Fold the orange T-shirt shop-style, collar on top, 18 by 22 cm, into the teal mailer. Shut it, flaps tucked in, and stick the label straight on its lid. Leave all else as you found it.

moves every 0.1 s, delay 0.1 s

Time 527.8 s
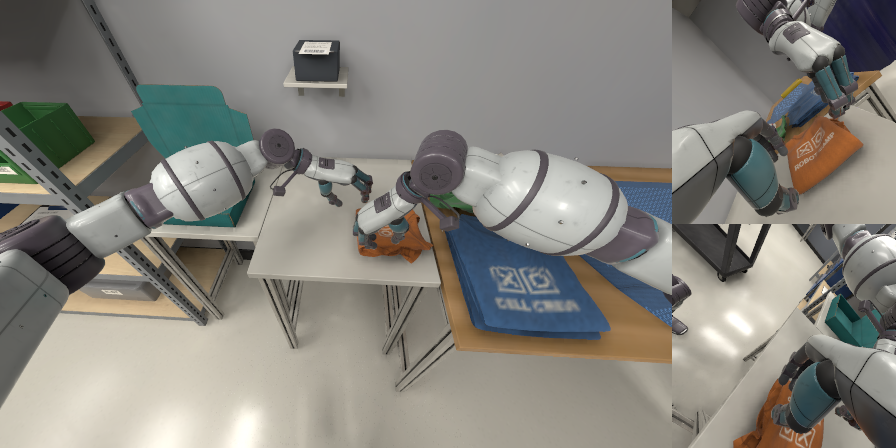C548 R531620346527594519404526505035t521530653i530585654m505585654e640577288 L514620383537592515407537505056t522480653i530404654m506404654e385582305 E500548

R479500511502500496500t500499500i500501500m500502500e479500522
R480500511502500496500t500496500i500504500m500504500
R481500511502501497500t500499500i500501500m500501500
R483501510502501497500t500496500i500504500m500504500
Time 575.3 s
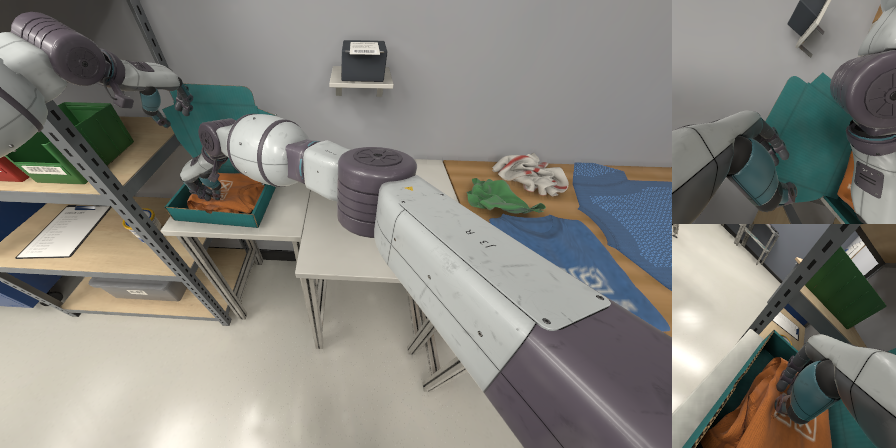C548 R402634401500599517401498511007t522544653i530572654m506572654e517562325 L395574416477590537448520417039t521472653i530412654m505412655e345547274 E500548

R499501497
R499501496
R498501495
R498500495
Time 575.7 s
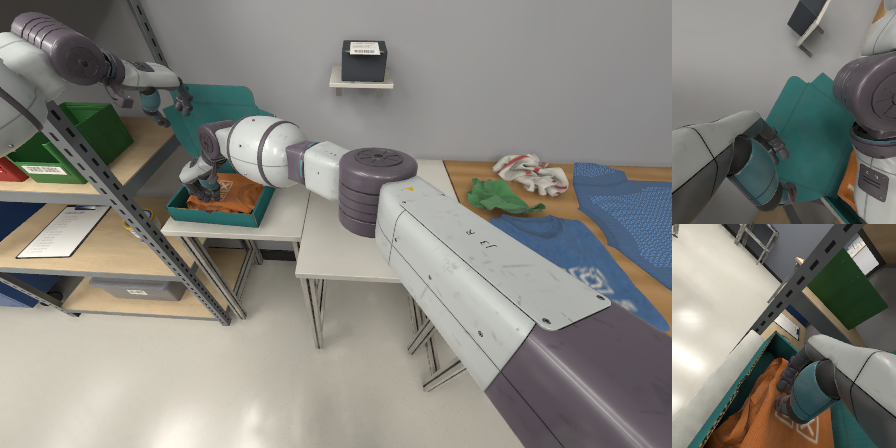C548 R402634400500598517401498511007t522544653i530572654m506572654e518563325 L395574416477590537448520417039t521472653i530412654m505412655e345547274 E500548

R499500495
R500501495
R499501494
R499501494
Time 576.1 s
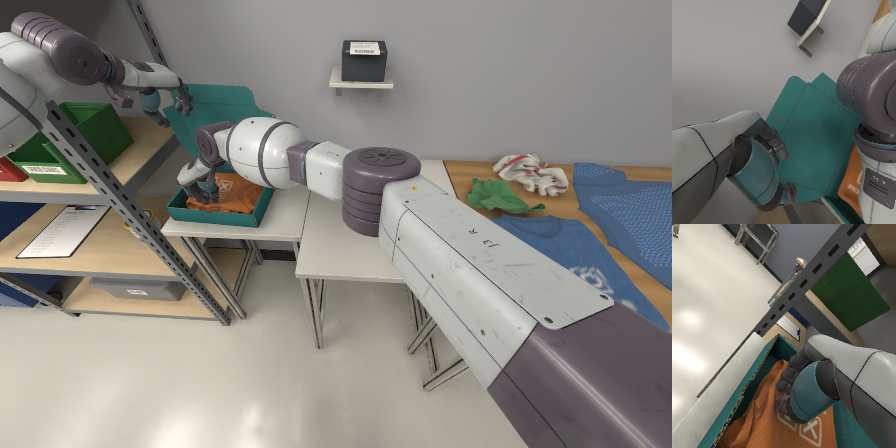C548 R401634398500598517401498511007t522544653i530572654m506572654e519563326 L395574416477590537448520417039t521472653i530412654m505412655e345547274 E500548

R499500495
R499500495
R499500496
R500500497t500499500i500501500m500501500
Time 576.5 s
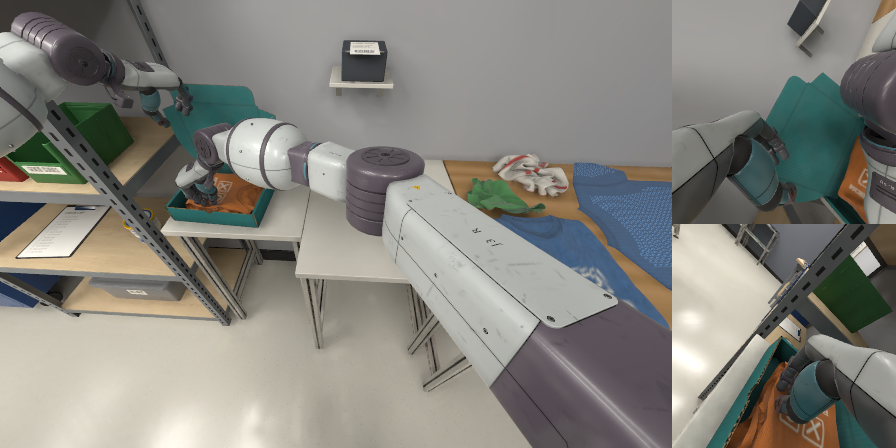C548 R401634396500598517401498511007t522544653i530572654m506572654e520563326 L395574416477590537448520417039t521472653i530412654m505412655e345547274 E500548

R500498498
R500495498t500498500m500501500
R501491499
R502488499i500501500m500501500
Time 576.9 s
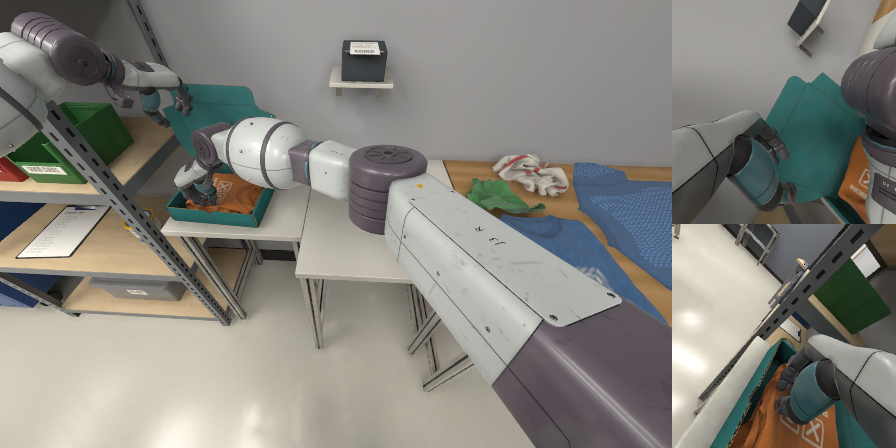C549 R401633395500598517401498511009t521543653i530573654m506573654e521562327 L395574416477590537448520417039t521472653i530412654m505412655e345547273 E500548

R502486499e503489505
R502485499t500499500i500502500m500502500
R502484500m500501500
R502486499t500499500m500501500
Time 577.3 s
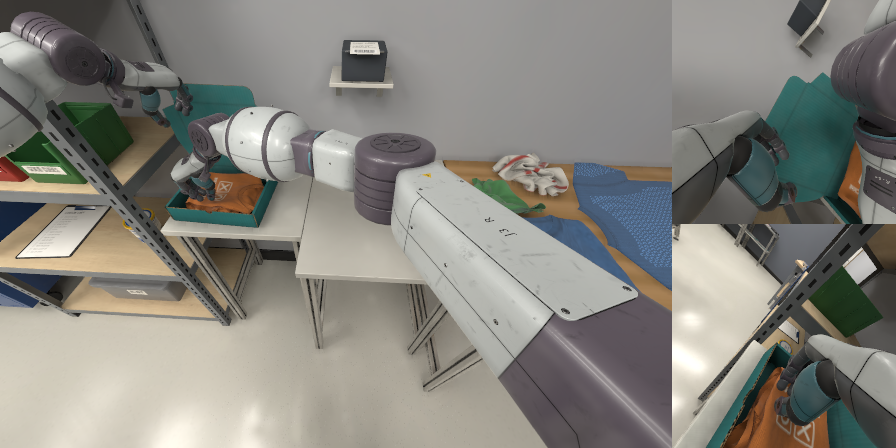C548 R402627395500598518401498511012t521542653i530574654m506574654e524558328 L395574416477590537448520417039t521472653i530412654m505412655e345547274 E500548

R502487500t500499500
R504490500t500498500i500501500m500502500
R506493501
R510496501t500498500i500502500m500502500
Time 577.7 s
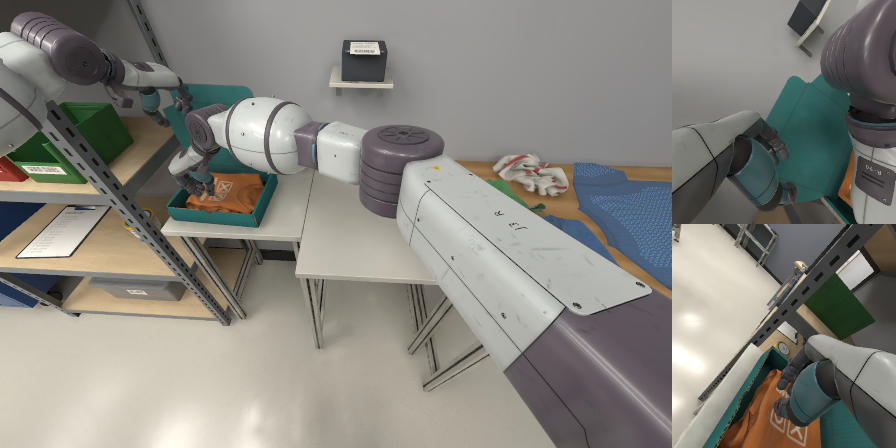C548 R403622394500598517401498511015t521540653i530575654m506576654e526556329 L395574416477590537448520417039t521472653i530412654m505412655e345547274 E500548

R515497503
R520497504t500498500i500502500m500502500
R525496506499500500500e523496505
R529497506t500498500i500502500m500502500e525496506
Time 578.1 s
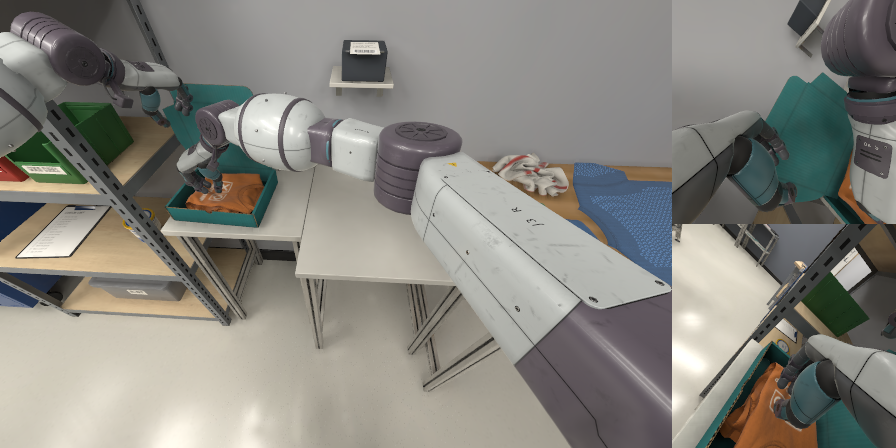C548 R409621396500598518401498511019t521538653i530577654m505578654e532555331 L395574416477590537448520417039t521472653i530412654m505412655e345547273 E500548

R532497507e528497505
R533498506498499500500t500498500i500502500m500502500e529500504
R533497507
R533498507498500499500t500498500i500502500m500502500
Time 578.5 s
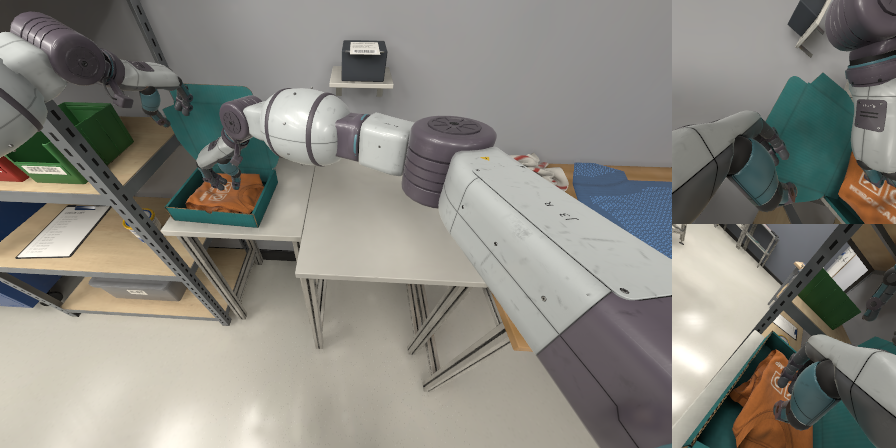C548 R422619398499599516401498511023t521536653i530579654m505580655e544554333 L395574416477590537448520417039t521472653i530412654m505412655e345547273 E500548

R531497507
R529498507t501498500i500502500m500502500
R525499505499500500500
R521499505t500498500i500502500m500502500e516499500
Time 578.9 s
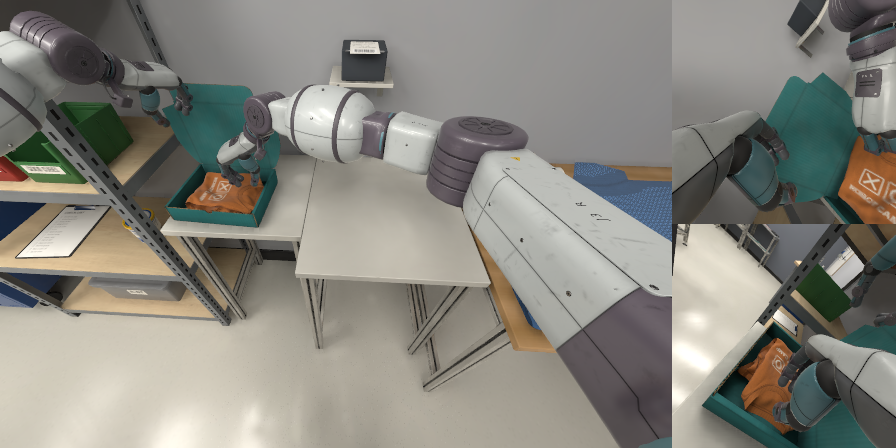C548 R435619401500599515401498511027t521534653i530581654m505582655e555554333 L395573416477590537448520417039t521472653i530412654m505412655e345547274 E500548

R515500503499500500500t500499500e511498500
R510500502
R505500501
hold
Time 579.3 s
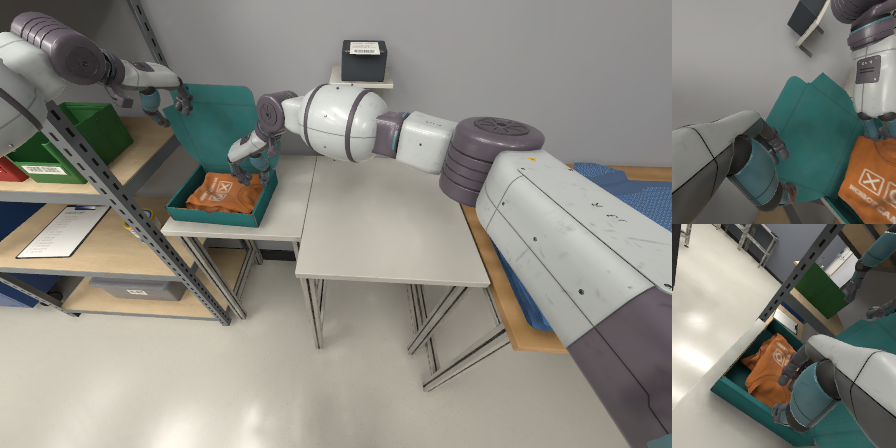C548 R441619402500599514401498511030t521533653i530583654m505583655e560554333 L395574416477590537448520417039t521472653i530412654m505412655e345547274 E500548

hold
hold
R501502501 L500499500501499500500t500501500i500499500m500499500
R503505501m500499500 L500499499501498499500t500502500i500498500m500498500
R506509502i500499500 L501499499502496497500
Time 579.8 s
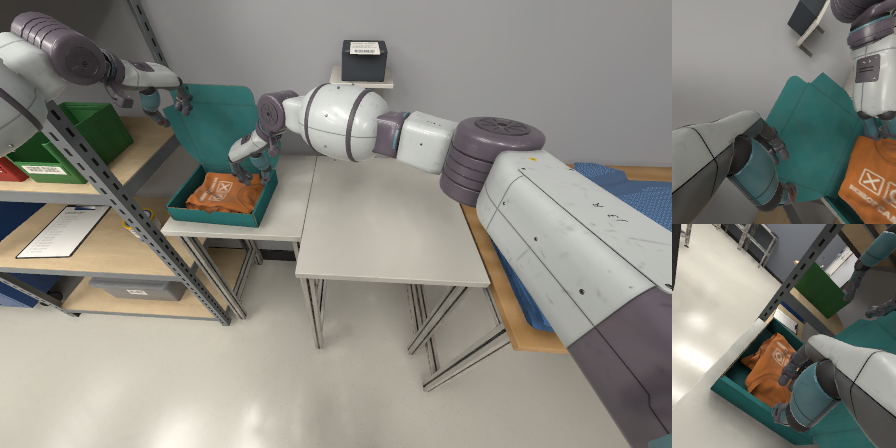C548 R441619402500599514401498511030t521533653i530583654m505584655e561555333 L395573416477590537448521417039t521472653i530412654m505412655e345547273 E500548

R507511502t500501500 L502498499503494496500t500502500i500498500m500498500
R507513503t500503500 L502498498503493495500
R505514503t500506499i500498499m500498499 L502497498504492494500t500502500i500498500m500498500
R503515503t500499500i500501500m500499500 L502497498504490493500
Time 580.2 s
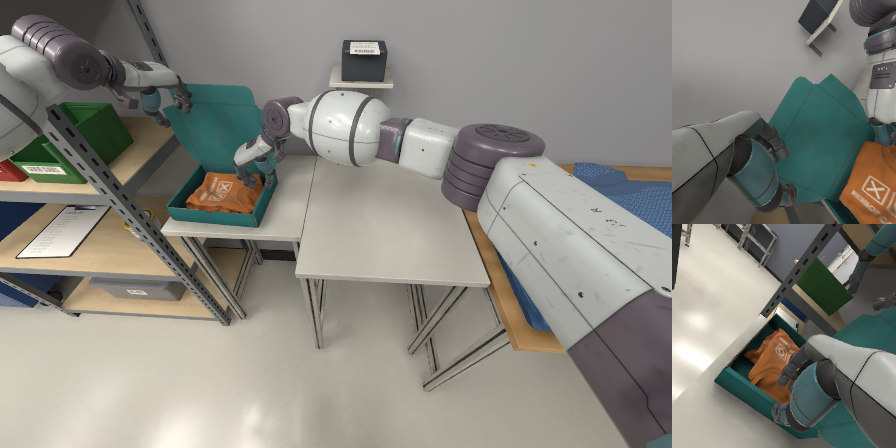C548 R444623403500599514401498511028t521534653i530582654m505583655e562557332 L396573415478590538456526414044t521474653i530410654m505409655e345548272 E500548

R501516502t500502500i500499500m500498500 L503496498505489493500t500502500e497502494
R501515501t500499501i500502501m500500501 L502497498505489492500e498501496
R501512501t500502500i500497500m500497500 L503496497506488492500t500502500i500499500m500499500
R500506501t500504500i500497500m500495500 L502496497506487491500
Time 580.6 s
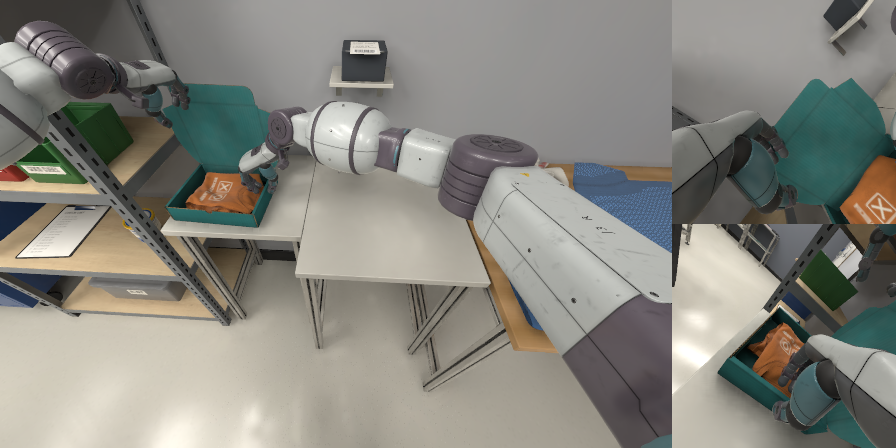C548 R445629404500599514401498511025t521536653i530582654m505581655e561561332 L397571415482589541472536411047t521476653i530408654m505408655e344549270 E500548

Rt500505500i500496500m500494500 L503497497506487491500i500498500m500498500
Ri500497500m500495500 L502497498505487491500t501501500
Rt500504500i500496500m500495500 L502497498505487491500t501502500
Rt500504500i500496500m500494500 L502498498505487491500i500499500m501499500
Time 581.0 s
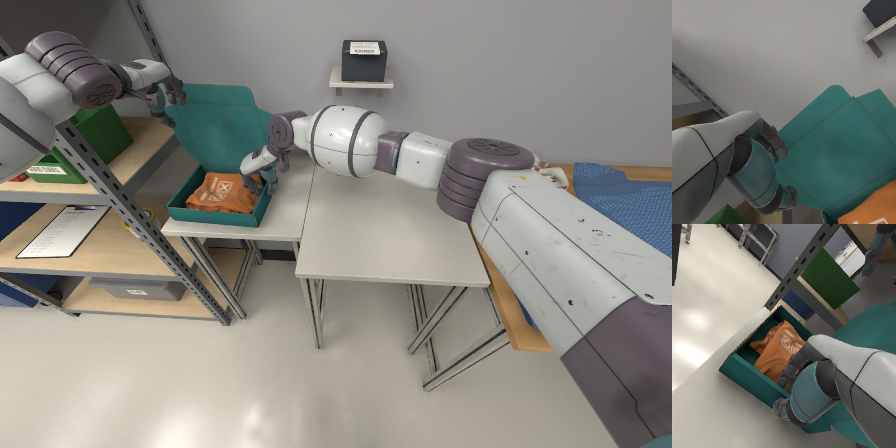C548 R445631404500599514401498511015t522541653i530578654m505575655e561562331 L398570414486588545494545411050t521477653i530406654m505406655e343552269 E500548

Rt500504500i500496500m500495500 L502499499505487491500t500502500i500498500m501498500
Rt500504500i500496500m500499499 L502499499504488492500m500498500
Rt500499500i500496500 L501499499504489492500t500502500
Ri500496500 L500500500504490492500i499499500m500499500
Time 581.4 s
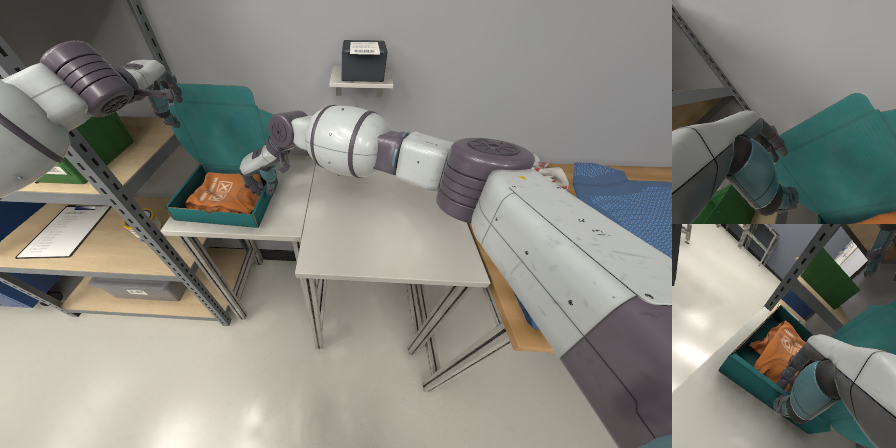C548 R445631404500599514401498511008t522544654i530573654m505571655e561562331 L399569413489587549517550415054t521479653i530405654m506404655e344555269 E500548

Rt500502500i501500500 L500501500504490492500t500502500i499499500m500499500e503504504
R501500500t500508498i500498499m501498499 L500500500503489492500i500498500m500498500
R503500500t501514496i500495498m501496499 L500501501503489491500
R505500500t501516495i499492497m500495498e505498500 L500500502503488490500t500502500i500498500m500498500
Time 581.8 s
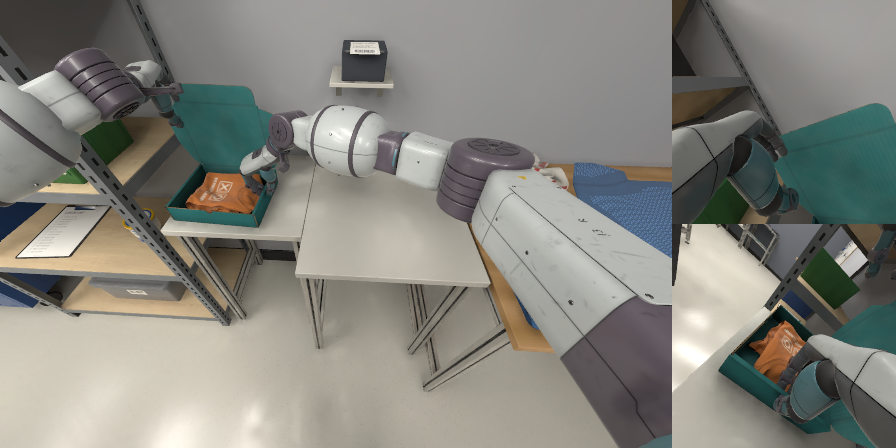C548 R445631404500599514401498511007t522544654i530572654m506572654e561562331 L399569413492585552535551422057t521481653i530403654m506403655e346558271 E500548

R508500500500499500500t501514496e506497501 L500501501503488490500
R510500501m500494498 L500500501504488491500t500502500i500498500
R512500501500499500500i500492497 L500500501504488490500
R512500500499498500500 L501501502503488490500t500502500i500498500m500498499
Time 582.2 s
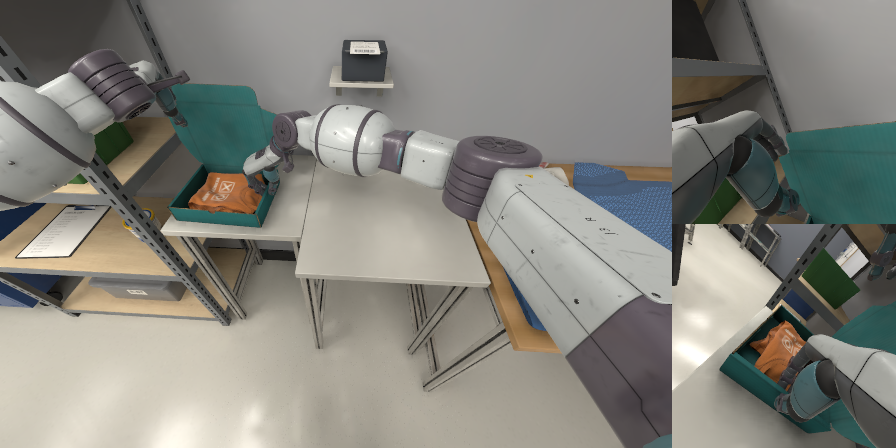C548 R447631404500599514400498510005t521546653i530571654m505572654e564561331 L399568414496583555555548432061t521483653i530402654m506401655e348561274 E500548

R513500500 L500501502503488491500i500499500
R513500500500498499500 L500501502503489491500t500502500i500498500m500498500
R514500500 L500500502503490492500e507504509
R513500500500499500500 L500500502502491493500t500502500i500498500m500498500
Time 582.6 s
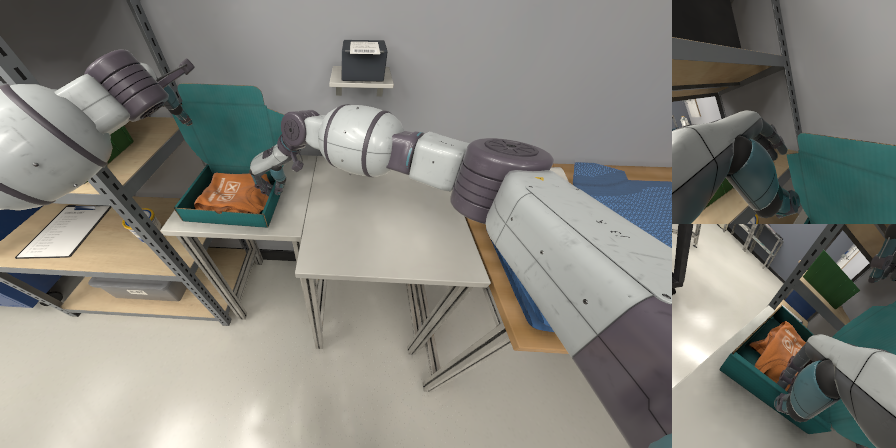C549 R453631404500599514400499507005t522546653i530571654m506571654e568562331 L399569415498581558572542444064t521484653i530400654m506399654e351565277 E500548

R512500500499499500500 L501500501502492493500m500499500
R510500500499498500500 L501501501502493494500t500502500i500498500m500498500
R509500500 L499500501502494495500i500499500m500499500
R506500499 L499501501501496497500t500502500i500498500m500498500
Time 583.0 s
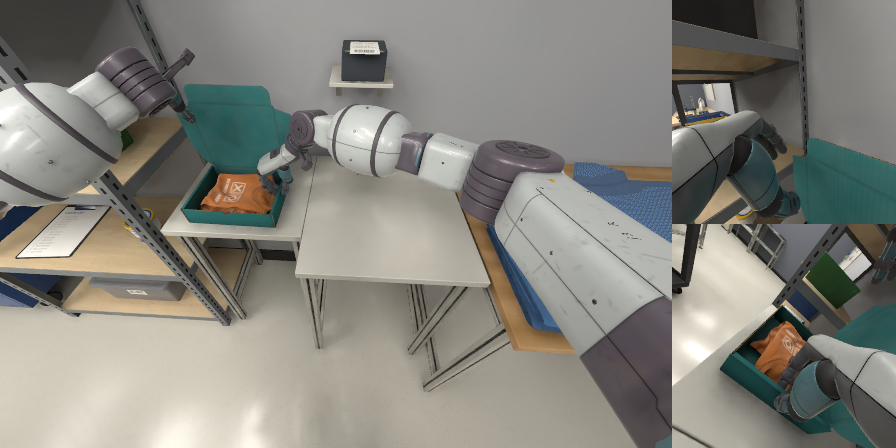C548 R458631404500599514400499505005t522546653i530571654m506571655e572563330 L399569415500579561582535455068t521486653i530398654m506398654e354566280 E500548

R504500499 L500500501500497498500
hold
hold
hold
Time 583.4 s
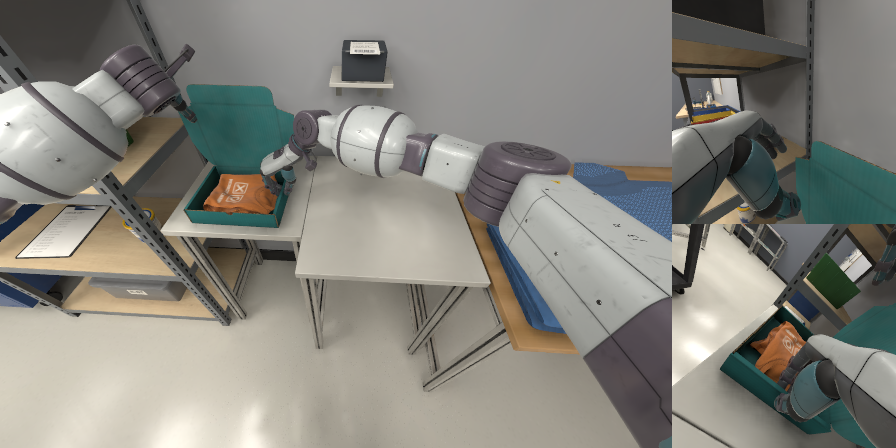C548 R459631404500599514400499505005t522546653i530571654m506571654e573563330 L399569416500579561585532459071t521488653i530396654m506396654e355567282 E500548

Rt501510497i500494498m500496498
Rt500503499i500498499m500499499
Rt500499500i500501500m500501500
hold
Rt500499500i500501500m500501500
Ri500501500m500501500
Rt500497500i500503500m500503500
Rt500496500i500503500m500504500
Rm500503500
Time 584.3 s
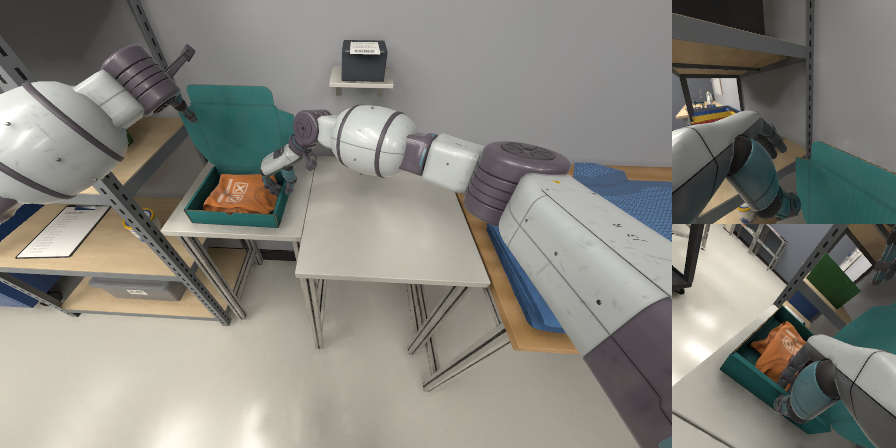C548 R459631404500599514400499505010t522543653i530574654m505574655e573563330 L399569416500579561585532459071t521488653i530396654m506396654e355567282 E500548

hold
Rt500498500
Rt500496500i500504500m500504500
hold
hold
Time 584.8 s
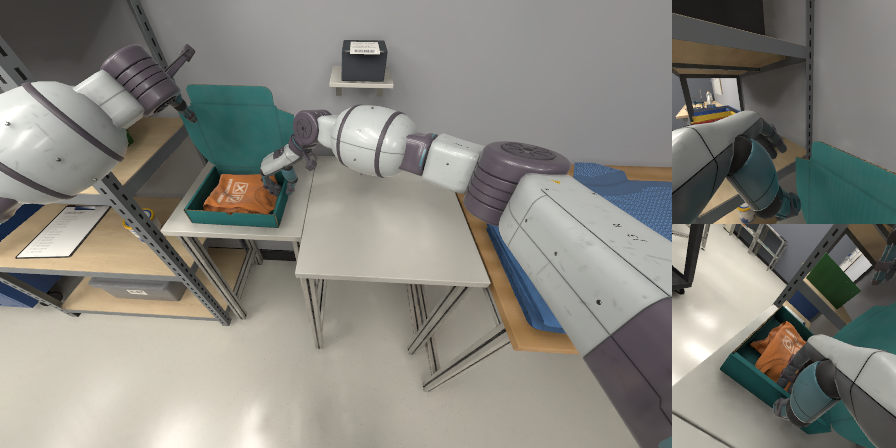C548 R459631404500599514400499505018t521539654i530577654m505577655e573563330 L399569416500579561585532459071t521488653i530396654m506396654e355567282 E500548

hold
hold
R500499500t500499500
R500496500501499500500t500498500i500501500m500501500
R500492501502498499500t500499500e500492502
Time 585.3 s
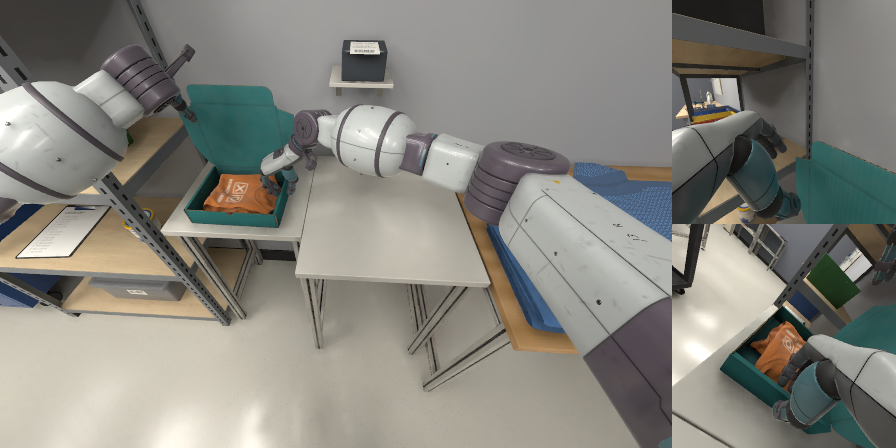C548 R459630404500599514400499505024t521536653i530580654m505581655e573563330 L399569416500579561585532459071t521488653i530396654m506396654e355567282 E500548

R500487501502497499500t500497500i500503500m500503500e501489502
R500482500502496499500t500499500i500501500m500501500
R500478500503495499500t500496500i500503500m500503500
R500476501503495499500t500499500i500501500m500501500 L500500501499501500500
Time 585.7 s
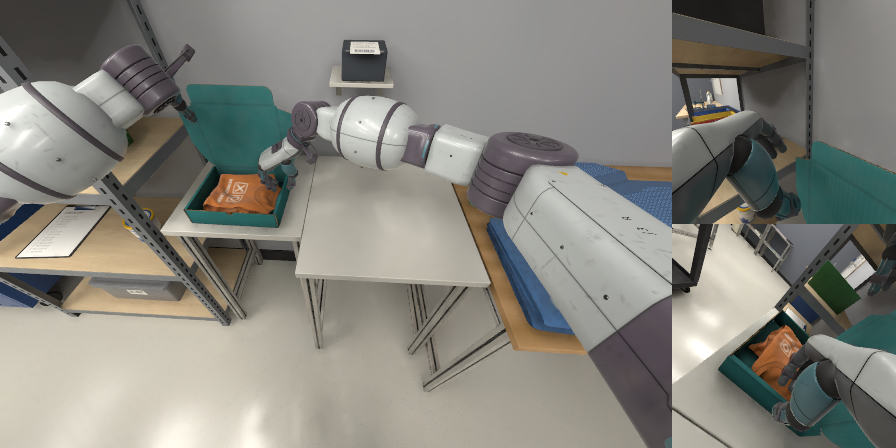C548 R460625404500599517400500500028t521534653i530583654m505583655e574559331 L399569416500579561585532459071t521488653i530396654m506396654e355567282 E500548

R500474501503494499500t500496500i500504500m500504500 L499500503498502499500
R500471502503494499500t500499500i500501500m500501500e499484503 L498500505497502498500
R499467504503493498500t501496500i500504500m500504500e496480503 L497500506496502498500
R499463506504492498500t501499500i500501500m501501500e493479504 L497499506496503498500
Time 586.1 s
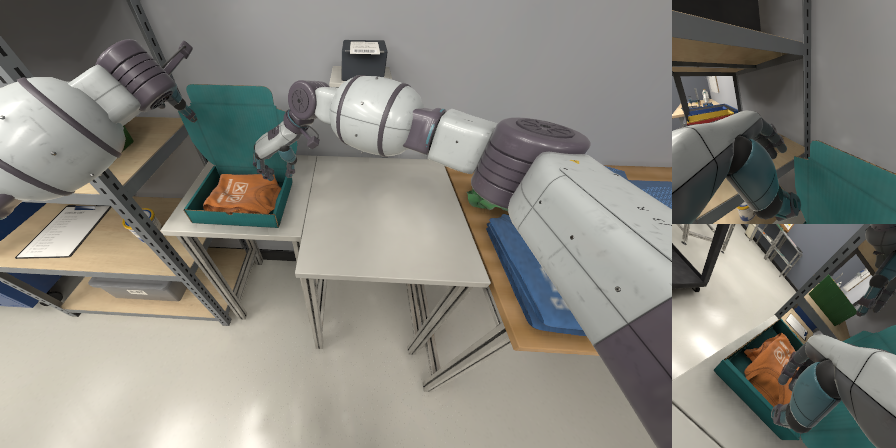C548 R459613405500598522400502491034t521531653i530585654m505586655e574554331 L398569417502581559585530456071t521488653i530396654m506396654e355567282 E500548

R498460508504491498500t500496500i500504500m501504500e490479504 L497499507495504497500
R498458508504491497500t500499500i500501500m500501500e488478504 L497500508495504497500
R497458510504491497500t500496500i500504500m500504500e485477504 L497500509495504497500
R497460510505490497500t500499500i500501500m500501500e485478503 L497501510494503497500
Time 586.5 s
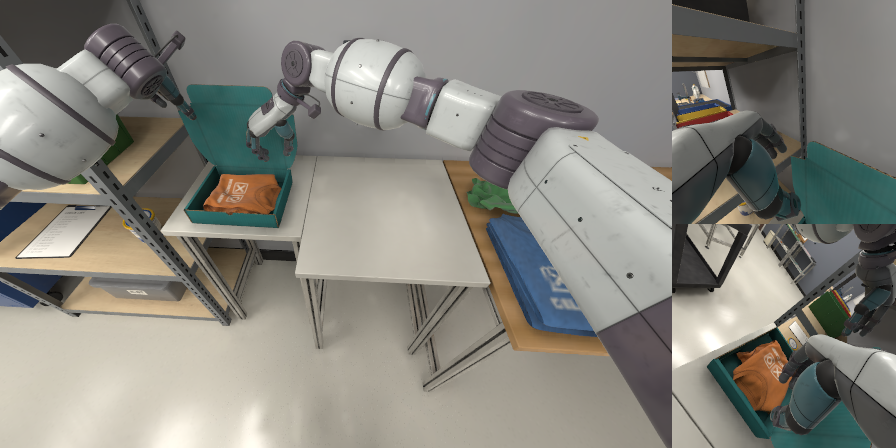C548 R459597409500596527402506479040t521528653i530589654m506589655e571546333 L397569420508585553583523449071t521488653i530396654m506396654e356565284 E500548

R498463511505490497500t500496500i500504500m500504500e483479503 L497499511494503497500
R498467511504491496500t500499500i499500500m500501500e482480501 L498499511495504497500
R500474512504492496500t500495500i500504500m500504500e481483502 L498500510496503497500
R499480511503493497500t500499500i500501500m500501500e481486502 L498500510496503497500t500501500i500499500m500499500
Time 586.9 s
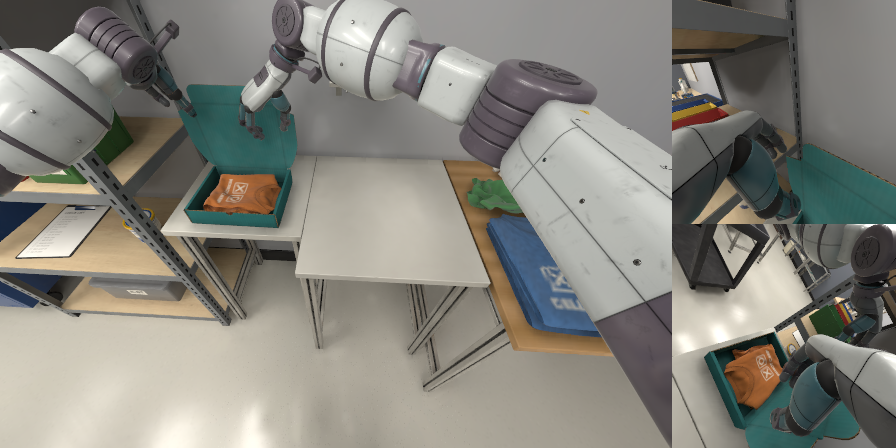C548 R458582414500594534407512466046t521525653i530591654m506592655e564537334 L397569424514588545581515444071t521488653i530396654m506396654e358564287 E500548

R499487512503493497500t500496500i500504500m500503500 L499499511496502498500
R499491514504493497500t500499500i500501500m500501500 L500499512496502498500
R500494516504493497500t500496500i500504500m500504500 L501499514495502498500
R500494517503493497500t500499500i500501500m500501500 L501499516495502498500
